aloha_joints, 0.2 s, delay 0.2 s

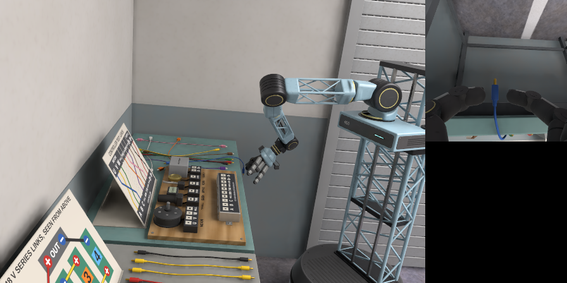R joints 16 88 -40 123 -26 -86 -52, 462 -427 752, 71 -23 -67, 34 94 5, 30, tips 0 -28 158, 30 122 159, 0 26 160, -30 123 158. Torso joints 631. Base. Camera 1521 1371 1612, -40 -86 -32, -92 39 8
[0.278, 1.532, -0.703, 2.147, -0.447, -1.504, -0.915, 0.20, 0.000, -0.028, 0.158, 0.030, 0.122, 0.159, 0.000, 0.026, 0.160, -0.030, 0.123, 0.158, 0.631, 0.000, 0.000, 0.000]

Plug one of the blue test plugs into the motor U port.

[0.280, 1.529, -0.708, 2.159, -0.452, -1.515, -0.918, 0.20, 0.000, -0.028, 0.158, 0.030, 0.124, 0.157, 0.000, 0.026, 0.160, -0.030, 0.125, 0.157, 0.631, 0.000, 0.000, 0.000]
